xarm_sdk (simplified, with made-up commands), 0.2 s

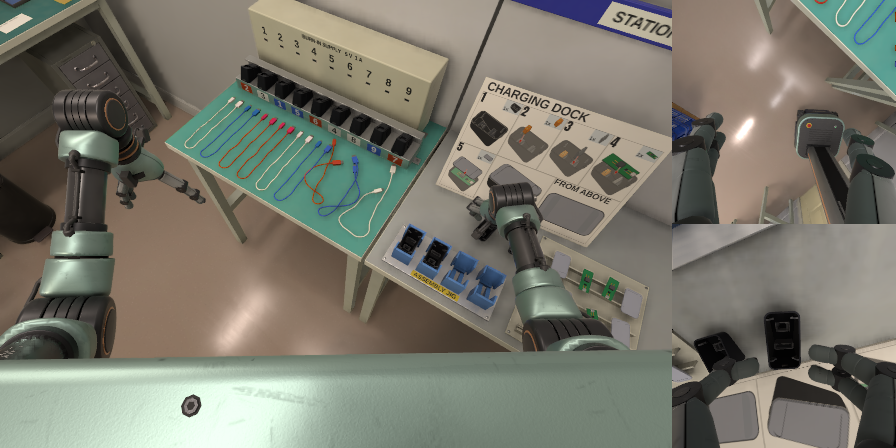R 538 -426 858, 27 -28 -92, 75 67 2, 47, tips 0 -33 129, 12 31 131, -12 32 131. L 506 360 1050, 0 0 -100, 0 -100 0, 126, tips 0 75 145, 12 -74 147, -12 -74 147. Base. Camera 119 -1 1645, 47 -1 -88, -1 -100 0
right.set_servo_cartesian([537.8, -426.3, 857.7, 179.0, 22.7, 131.4])
right.set_gripper_position(320)
right.move_thumb(0.0, -32.9, 129.4)
right.move_index(11.5, 31.5, 130.6)
right.move_middle(-11.5, 31.6, 130.8)
left.set_servo_cartesian([505.5, 360.1, 1049.7, 180.0, 0.1, 0.0])
left.set_gripper_position(850)
left.move_thumb(0.0, 75.1, 145.4)
left.move_index(11.5, -74.1, 146.5)
left.move_middle(-11.5, -74.1, 146.5)
base.move(0.0, 0.0, 0.0)

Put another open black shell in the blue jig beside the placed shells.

right.set_servo_cartesian([537.8, -425.3, 849.7, 179.0, 22.7, 131.4])
right.set_gripper_position(318)
right.move_index(11.5, 31.0, 130.5)
right.move_middle(-11.5, 32.0, 130.7)
left.set_servo_cartesian([505.8, 360.1, 1049.6, 179.9, 0.2, 0.0])
base.move(-0.1, -0.2, 0.0)
